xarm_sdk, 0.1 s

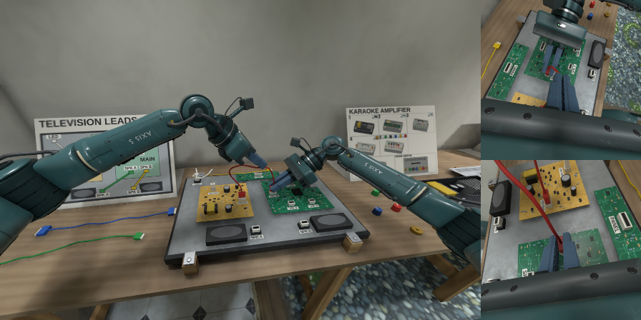R 504 -168 76, 0 79 -61, 100 0 0, 9. L 472 -112 189, 9 -71 -70, -99 -13 0, 1. Base. Camera 117 -11 412, 86 -11 -50, -13 -99 0
right.set_servo_cartesian([504.2, -168.5, 76.2, 179.6, -52.1, 90.4])
right.set_gripper_position(69)
left.set_servo_cartesian([471.6, -111.6, 189.1, 179.8, -45.5, -82.2])
left.set_gripper_position(9)
base.move(0.0, 0.0, 0.0)

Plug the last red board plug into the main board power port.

right.set_servo_cartesian([505.0, -170.0, 73.8, 180.7, -51.0, 89.6])
right.set_gripper_position(0)
left.set_servo_cartesian([473.2, -112.0, 188.2, 179.6, -45.5, -82.1])
left.set_gripper_position(2)
